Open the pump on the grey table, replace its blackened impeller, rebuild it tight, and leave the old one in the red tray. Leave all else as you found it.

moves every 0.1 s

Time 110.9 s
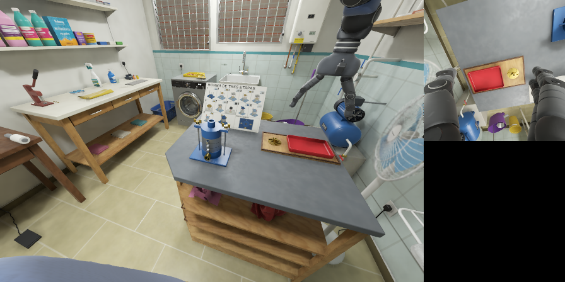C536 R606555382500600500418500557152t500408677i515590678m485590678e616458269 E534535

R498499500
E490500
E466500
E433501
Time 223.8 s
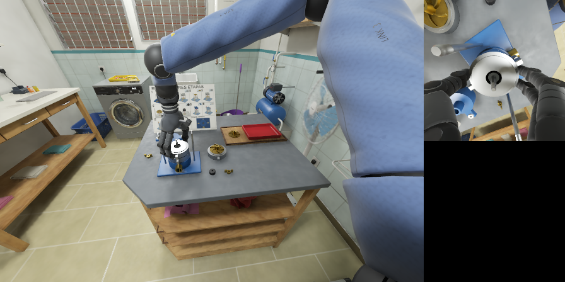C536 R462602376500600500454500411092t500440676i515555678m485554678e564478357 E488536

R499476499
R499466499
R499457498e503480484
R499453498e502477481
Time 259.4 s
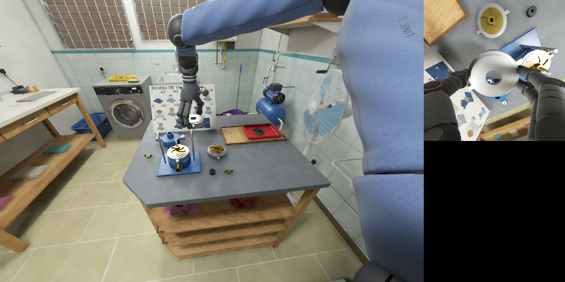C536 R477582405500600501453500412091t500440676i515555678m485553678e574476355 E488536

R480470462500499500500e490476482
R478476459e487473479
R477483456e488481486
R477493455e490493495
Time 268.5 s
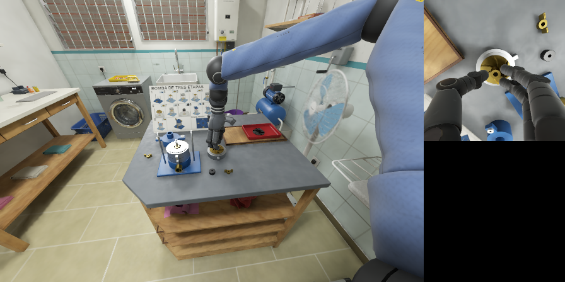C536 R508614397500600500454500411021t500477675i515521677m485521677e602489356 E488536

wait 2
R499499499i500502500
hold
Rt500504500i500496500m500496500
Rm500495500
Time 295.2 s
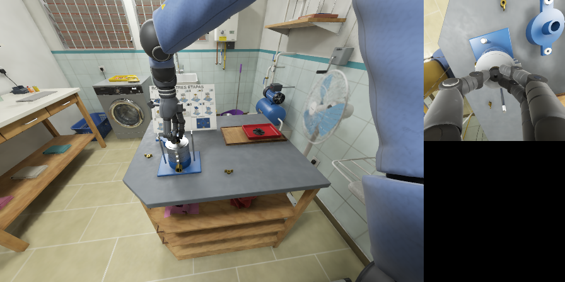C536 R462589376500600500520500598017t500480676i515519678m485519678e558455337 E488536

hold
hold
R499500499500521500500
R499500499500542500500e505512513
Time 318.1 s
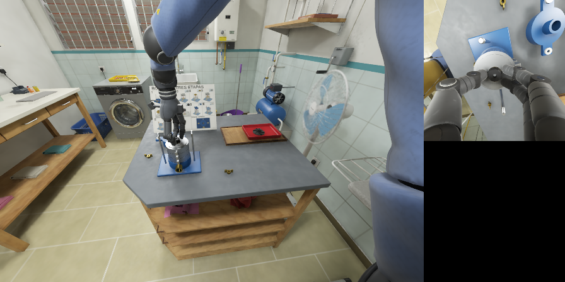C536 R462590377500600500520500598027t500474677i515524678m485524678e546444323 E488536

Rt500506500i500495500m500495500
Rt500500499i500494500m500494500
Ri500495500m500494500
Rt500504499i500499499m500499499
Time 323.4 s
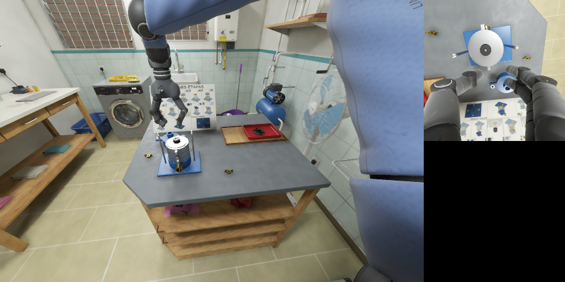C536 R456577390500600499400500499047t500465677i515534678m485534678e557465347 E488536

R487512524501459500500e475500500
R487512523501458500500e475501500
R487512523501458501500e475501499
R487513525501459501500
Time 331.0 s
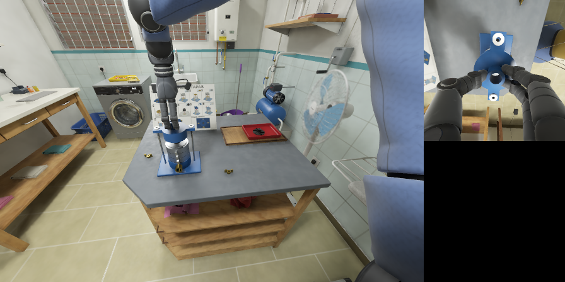C536 R462572378500600500512500401025t500476676i515523678m485523678e565458340 E488536

R498505499
R498507499
R499506499
hold
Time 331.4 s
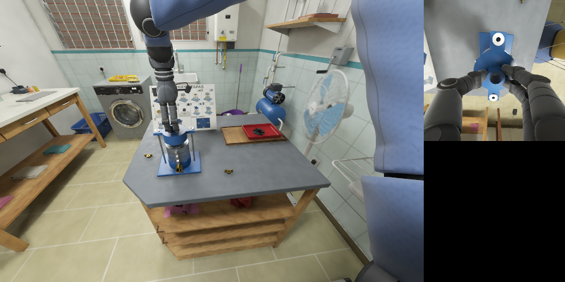C536 R462576378500600499513499401025t500476676i515523678m485523678e564459341 E488536

R500499498
hold
hold
R499501499
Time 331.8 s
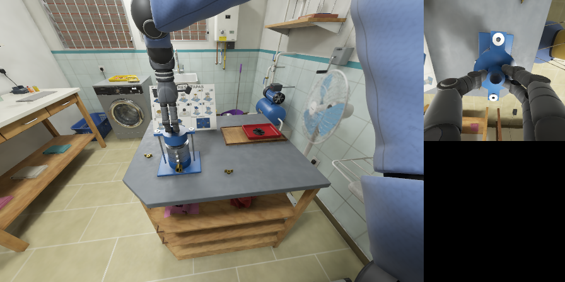C536 R462576378500600499513499401025t500476676i515523678m485523678e564460342 E488536

R499506499
R499508499
R499506499
R499504498
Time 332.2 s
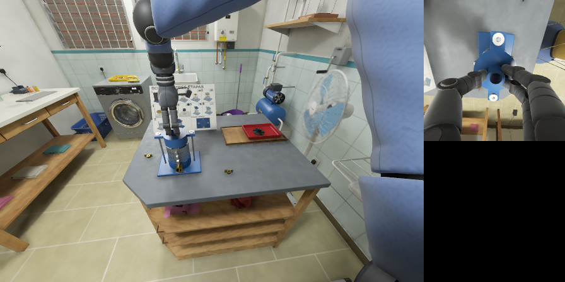C536 R462580378500600499513499401025t500476676i515523678m485523678e564462343 E488536

R499503498
R499501499
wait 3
Rt500507498i500493498m500494498
Rt500499500i500499500m500499500
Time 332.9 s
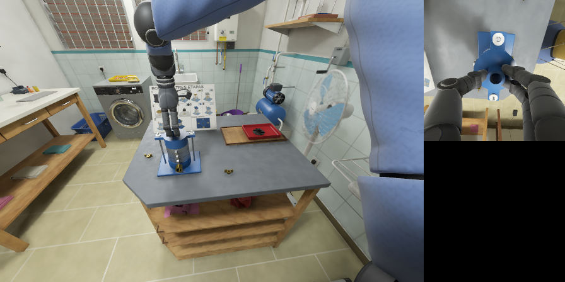C536 R462581378500600499513499401025t500476676i515523678m485523678e564462344 E488536

R499497499t500498500i500501500m500501500
R499495499t500497500i500503500m500503500e499497498
R499491499t500497500i500504500m500504500e499495496
R499486498t500493500i500508500m500508500e500495495
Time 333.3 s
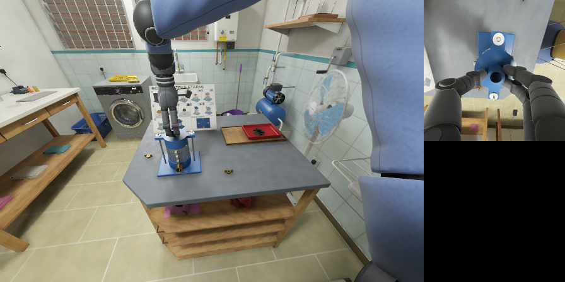C536 R462579378500600499513499401032t500472677i515527678m485526678e564461343 E488536

R500479498t500493500i500508500m500508500e501493492
R500474499t500494500i500505500
R499479499
R499487499
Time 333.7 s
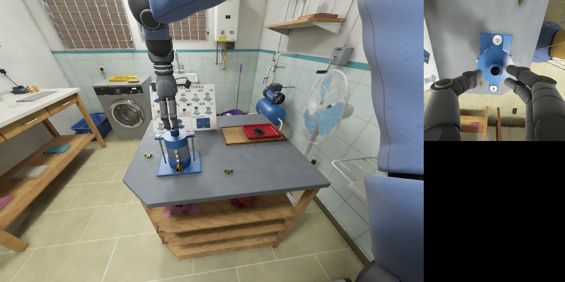C536 R462570378500600499513499401046t500465677i515534678m485533678e564457339 E488536

R499493499
hold
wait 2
Rt500497501i500503501m500503501
Rt500483505i500517504m500517504
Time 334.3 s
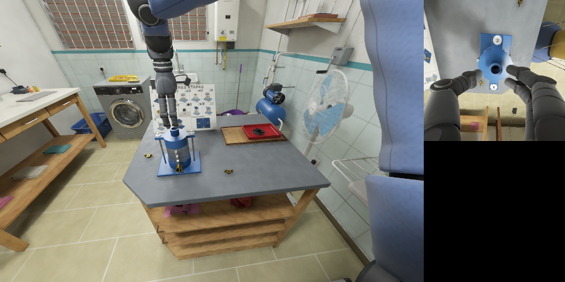C536 R462569378500600499513499401047t500464677i515534678m485534678e564456338 E488536

Rt500468505i500536504m500534504
Rt500455500i500543500m500548499
Rt500462497i500540496
Rt500477496i500525495m500525495
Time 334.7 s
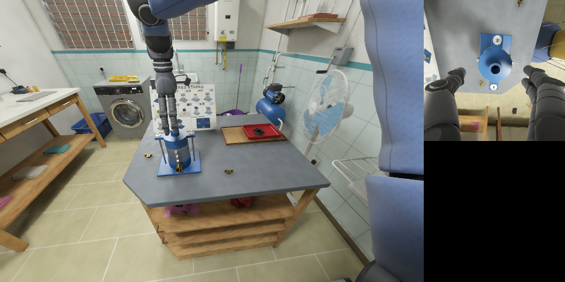C536 R462569378500600499513499401136t500420680i515578681m485579681e564456338 E488536

Rt500487496
Rt500493498
Rt500496499
R499495498t500508500i500492500m500491500
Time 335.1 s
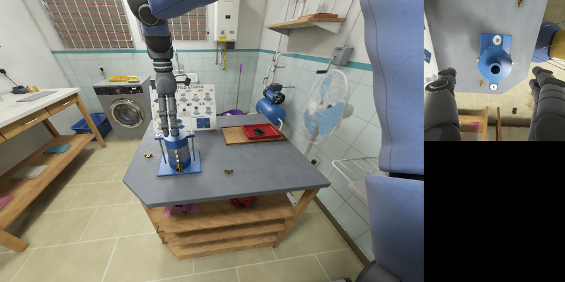C536 R462569378500600499513499401152t500407677i515590678m485590678e564456338 E488536

R499489498t500513500i500488500m500488500
R506486497t500511499i500489500m500489500
R519486493t500509499i500490500m500489500
R534492489500501500500t500507500i500489500m500489500e532496490
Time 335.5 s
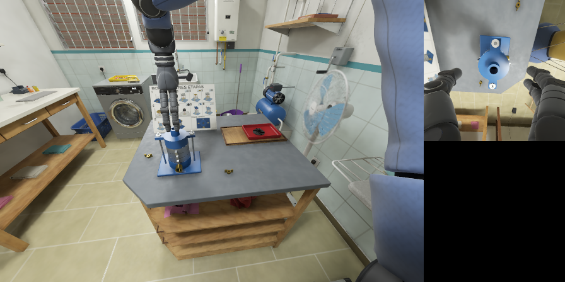C536 R466564377500600499513499401133t500421677i515576679m485576678e569454336 E488536

R544501487500502500500t500507500i500489500m500489500e542500491
R548508486500502500500t500506500i500489500m500489500e546505494
R549510486500502499500t500507500i500489500m500489500e547507494
R548511485500502499500t500507500i500489500m500489500e546508493
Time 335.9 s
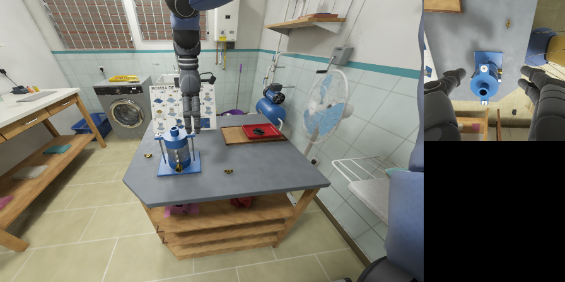C536 R486566371499600500510500401110t500429677i515563679m485562678e588455331 E488536

R547512485500502499500t500508500i500489500m500489500e546510492
R545516485500502499500t500509500i500489500m500489500e544512493
R542525487500502499500t500509500i500489497m500488496e539516498
R533535490t500509500i500488492m500488491e531520505
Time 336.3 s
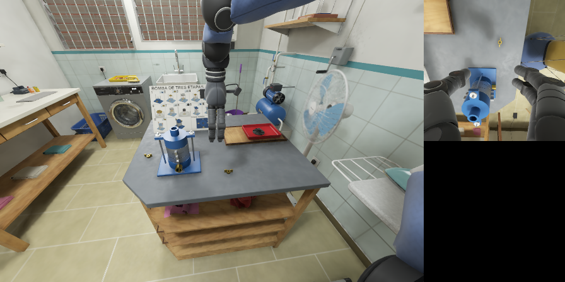C536 R506575365500600500507501400087t500440677i515549678m485548678e608460329 E488536

R523543493t500509500i500488486m500488485e520523513
R515548495500501499500t500509500i500488485m500489486e512524518
R512549495t500511494i500489489m500490490e509524520
R512549495500501500500t500511489i500490495m500490496e508525519
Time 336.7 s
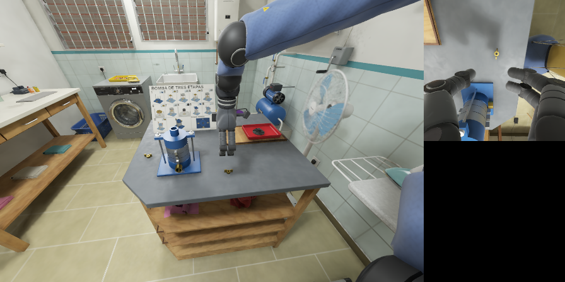C536 R514596363500600500506500400059t500451676i515533662m485533661e613470335 E488536

R512547495t500512485i500491499m500491499e508526519
R510543496t500512487i500495500m500495500e510533522
R507536496t500510492i500497500m500497500e512539524
R504527498t500507496e509531518
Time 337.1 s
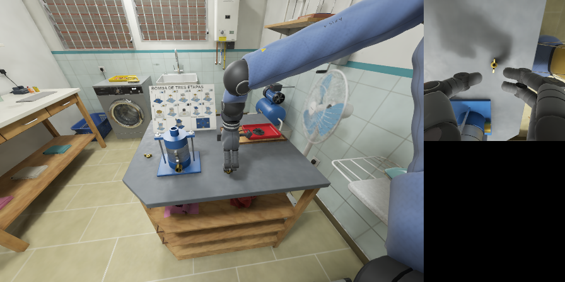C536 R519615362500600500505500400036t500467660i515525660m485525660e616483345 E488536

R501517499t500505499
R499507498t500505500
Rt500504500
hold
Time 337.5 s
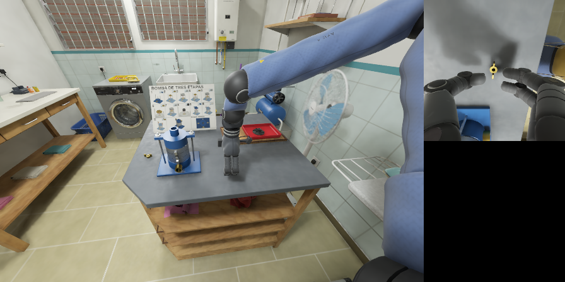C536 R519620361500600500505500400029t500473659i515525660m485524660e617487347 E488536

R499499499
hold
R499499499
R500499499
R501501501500501500500
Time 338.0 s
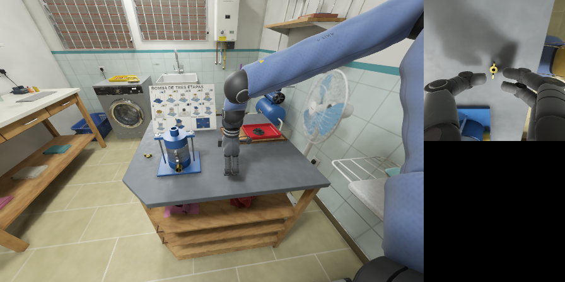C536 R519620361500600500505500400028t500474658i515525660m485524660e617487347 E488536

R503504503
R502511502500501500500
R500516500e504520511
R499516499e505524513
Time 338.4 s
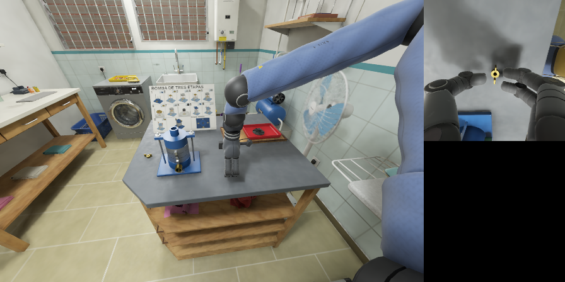C536 R520625363500600500504500400028t500474658i515525660m485524660e617492350 E488536

R500512499e506522510
R500508499
R499505499
hold
